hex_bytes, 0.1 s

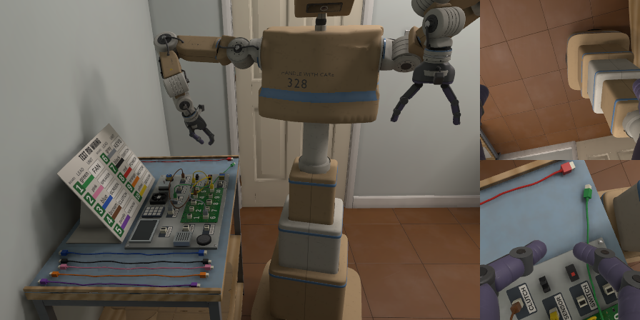R -172 617 1419, 26 89 38, 88 -5 -47, 23, tips 0 -20 146, 0 20 146. L 466 356 912, 0 100 0, -96 0 27, 126, tips 0 75 146, 0 -74 147. Base. Camera 772, -2 45 89, 100 5 0

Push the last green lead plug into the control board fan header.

89D86F89F7EA8E5821D06800800800800800800800800800800800800000800800800800800800800800800
